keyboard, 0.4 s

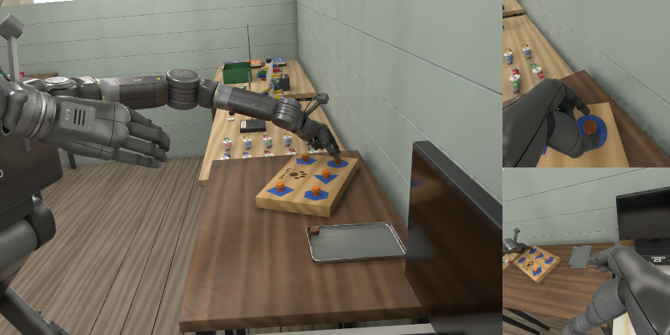R -205 203 636, 4 63 77, 100 2 -7, 96, tips 15 -12 123, 21 106 124, 4 106 125, -13 107 122, -28 104 102. L 217 490 1265, 56 82 -15, -25 0 -97, 20, tips 15 -22 124, 15 -69 126, 6 -45 64, -10 -42 57, -22 -42 52. Camera 1377, -3 38 92, 100 8 0

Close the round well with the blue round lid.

L> a29 r51 s36 k1 e4 l2 z20 thumb 0 7 0 index -1 -9 0 middle 0 2 8 ring 0 2 8 little 1 2 3
